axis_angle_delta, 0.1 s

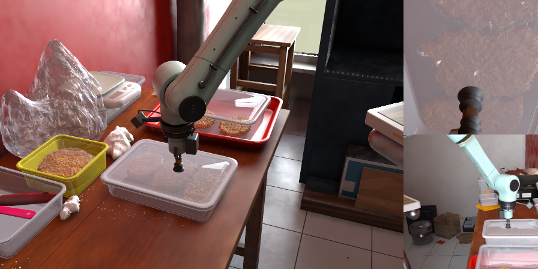R 546 542 44, 0 0 -100, 83 -55 0, 40. Camera -104 776 534, 79 -35 -50, -41 -91 0

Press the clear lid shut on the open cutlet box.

position: 0.0 0.0 0.0; rotation: -0.84 0.49 -0.25 0.2
